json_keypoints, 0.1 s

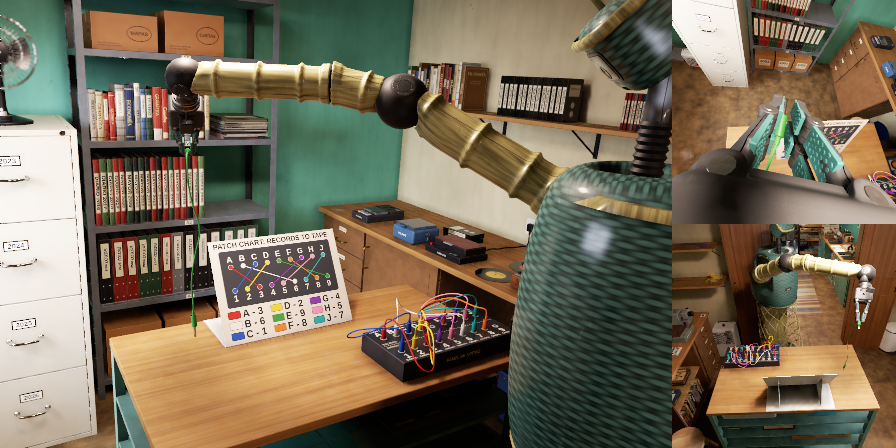R 1089 -94 1385, 51 -49 -71, -69 -73 1, 12. Camera 12 920 1575, 50 -82 -26, -84 -53 5
{"arm": {"points": [1028.5, -34.9, 1469.8, 1100.6, -82.3, 1384.8, 1078.3, -105.8, 1385.2]}}

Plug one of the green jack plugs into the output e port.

{"arm": {"points": [1028.5, -35.0, 1470.0, 1096.2, -86.8, 1385.0, 1082.5, -101.3, 1385.3]}}
